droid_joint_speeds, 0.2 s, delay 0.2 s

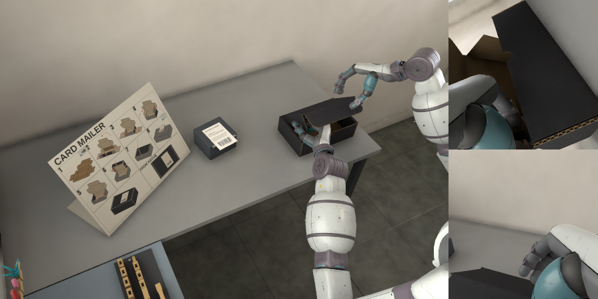R joints 50 13 -7 115 32 -90 32, 740 -111 212, 7 49 -87, 100 -2 7, 58, tips 21 19 153, 30 97 155, 6 97 154. L joints 35 15 -29 107 -9 -25 -54, 793 37 105, 96 27 -12, -28 96 -9, 0, tips 22 -52 151, 28 -70 153, 6 -69 152. Torso joints 486. Base. Camera 42 733 1081, 59 -31 -75, -47 -88 0

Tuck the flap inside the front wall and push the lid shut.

[0.01, -0.01, -0.02, 0.00, -0.02, -0.01, 0.01, 0.52, 0.000, 0.000, 0.000, 0.000, 0.000, 0.000, 0.000, 0.000, 0.000, 0.00, 0.01, 0.01, 0.00, 0.01, 0.01, 0.01, 1.00, 0.000, 0.000, 0.000, 0.000, 0.000, 0.000, 0.000, 0.000, 0.000, 0.000, 0.000, 0.000, 0.00]
